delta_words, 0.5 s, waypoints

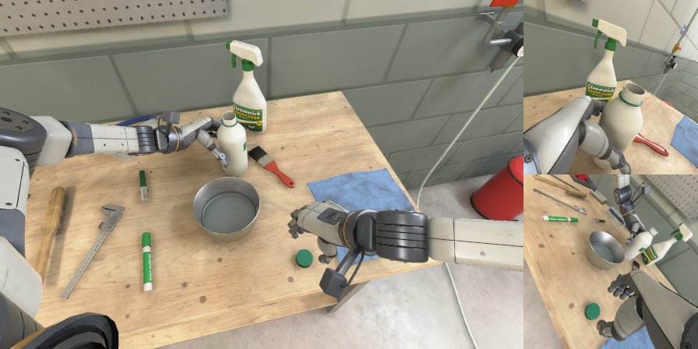R 96 508 210, 0 100 -1, -65 0 76, 54, tips 15 12 124, 21 82 125, 4 81 125, -12 82 122, -28 84 109. L -83 512 486, 78 61 -9, -16 5 -99, 96, tips 15 12 123, 21 -102 126, 4 -107 125, -13 -107 121, -28 -101 104. Camera 599, 0 80 61, 100 0 0

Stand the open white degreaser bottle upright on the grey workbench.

R right 0 open 1t500500500i500500500m500500500r500500500l500500500 L left 40 up 36 away 5t500501500i500496499m500500499r500500500l499497498
